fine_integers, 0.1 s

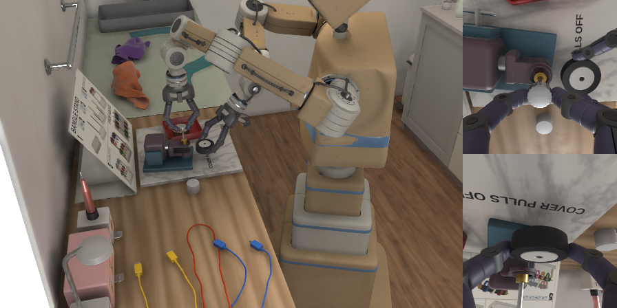R 410 94 868, 57 35 -74, -53 85 0, 52, tips 0 -35 146, 0 33 146. L 475 110 940, 0 0 -100, -93 -38 0, 18, tips 0 17 145, 0 -17 146. Base. Camera 76 1286 1711, 17 -80 -58, -98 -18 -4
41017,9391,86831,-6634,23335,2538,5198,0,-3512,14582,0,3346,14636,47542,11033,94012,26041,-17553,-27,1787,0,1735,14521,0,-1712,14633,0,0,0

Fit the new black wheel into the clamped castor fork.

41843,9596,86884,-6640,23297,2558,3734,0,-1810,14192,0,823,13939,47538,11040,94040,26042,-17552,-22,291,0,-399,13534,0,1316,13134,13,7,1
